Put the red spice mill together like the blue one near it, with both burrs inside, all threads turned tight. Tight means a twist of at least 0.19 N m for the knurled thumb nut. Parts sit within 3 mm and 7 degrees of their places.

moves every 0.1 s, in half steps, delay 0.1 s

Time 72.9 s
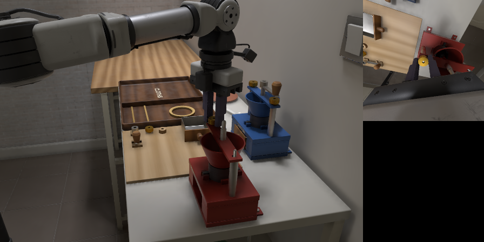C526 R518580410499600500547500412024e441527364

R502500501500612500500
R502500501500614500500
R503500500500614500500
R503500500500614500500
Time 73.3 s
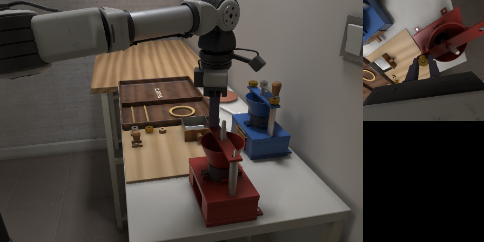C526 R518580410499600500469500405024e440525365

R503500500500612500500
R503500500498612499500
R503500500498614499500
R503500500498614499500
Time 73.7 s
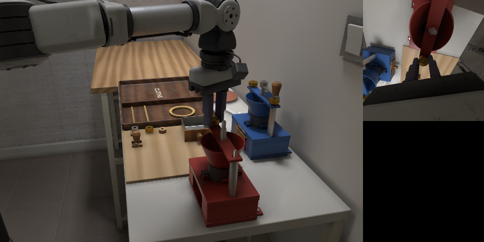C526 R518580410499600500410499456024e440521366

R503500500500614500500
R502500501501614498500
R502500501501608498500
R503500500500570500500
